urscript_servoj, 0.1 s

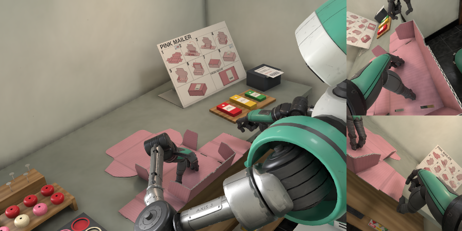R joints -19 31 4 134 19 -51 14, 429 -241 44, 33 6 -94, 93 13 34, 26, tips 16 18 107, 17 75 108, 7 43 75, -10 40 66, -21 39 60. L joints 57 36 -64 90 82 -60 -39, 485 38 15, 1 -2 -100, -17 98 -2, 95, tips 15 9 124, 21 -102 125, 5 -100 124, -12 -102 122, -28 -101 104. Torso joints 282. Base. Camera -194 723 808, 62 -60 -50, -73 -68 -9
servoj([-0.3229, 0.5348, 0.0640, 2.3412, 0.3361, -0.8937, 0.2482]) # right
rq_move(187) # right
set_thumb([0.016, 0.018, 0.107]) # right
set_index([0.017, 0.075, 0.108]) # right
set_middle([0.007, 0.043, 0.075]) # right
set_ring([-0.010, 0.040, 0.066]) # right
set_little([-0.021, 0.039, 0.060]) # right
servoj([0.9876, 0.6248, -1.1226, 1.5763, 1.4389, -1.0414, -0.6786]) # left
rq_move(2) # left
set_thumb([0.015, 0.009, 0.124]) # left
set_index([0.021, -0.102, 0.125]) # left
set_middle([0.005, -0.100, 0.124]) # left
set_ring([-0.012, -0.102, 0.122]) # left
set_little([-0.028, -0.101, 0.104]) # left
set_torso([0.282])
set_base([0.000, 0.000, 0.0000])

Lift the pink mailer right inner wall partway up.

servoj([-0.3399, 0.4765, 0.0579, 2.3364, 0.2477, -0.8752, 0.2797]) # right
rq_move(186) # right
set_thumb([0.016, 0.018, 0.106]) # right
set_index([0.016, 0.075, 0.108]) # right
set_ring([-0.010, 0.040, 0.067]) # right
servoj([0.9883, 0.6067, -1.1404, 1.5432, 1.4265, -1.0528, -0.6799]) # left
rq_move(4) # left
set_thumb([0.015, 0.007, 0.125]) # left
set_middle([0.004, -0.102, 0.127]) # left
set_ring([-0.013, -0.103, 0.122]) # left
set_little([-0.028, -0.102, 0.104]) # left
set_base([0.000, 0.000, -0.0002])
